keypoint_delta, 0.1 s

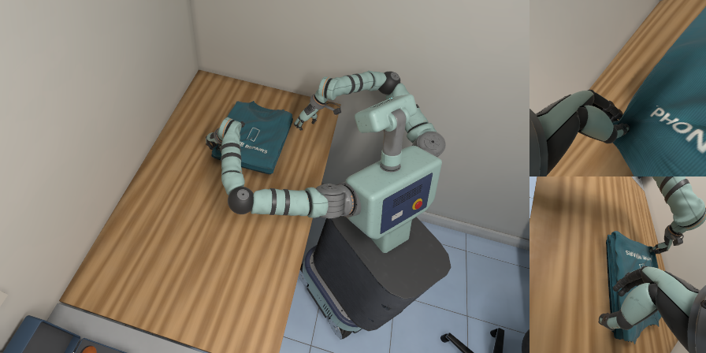R 231 1130 1016, 15 97 22, -90 22 -38, 44, tips 13 11 104, 18 67 105, 3 68 105. L -138 1202 936, 10 99 0, 89 -9 -45, 2, tips 14 -33 103, 18 -47 105, 4 -48 104. Base. Camera 2061, 4 83 55, 100 -5 0

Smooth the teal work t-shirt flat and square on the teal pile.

R500500500504499502495501498t500500500i500501500m500500500 L500500500504501498496501502t499505501i500497500m500497501 B500500500
